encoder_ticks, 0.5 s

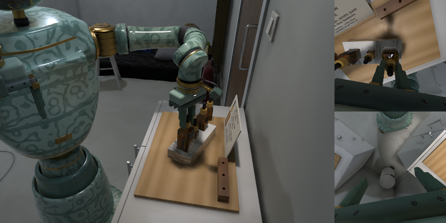R joints 137 37 -94 115 -95 115 -140, 390 -131 314, 0 0 -100, 0 100 0, 110. L joints 101 60 -84 111 132 -118 -89, 473 293 157, 0 0 -100, 1 -100 0, 23. Torso joints 255. Base. Camera 881 -142 600, -62 54 -56, 66 76 0
3604,2471,980,3360,966,3358,457,110,3202,2732,1090,3312,3548,711,1038,23,255,0,0,2048

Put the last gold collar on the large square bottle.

3604,2471,980,3360,966,3358,456,110,3113,2723,1200,3311,3562,637,487,33,255,0,0,2048
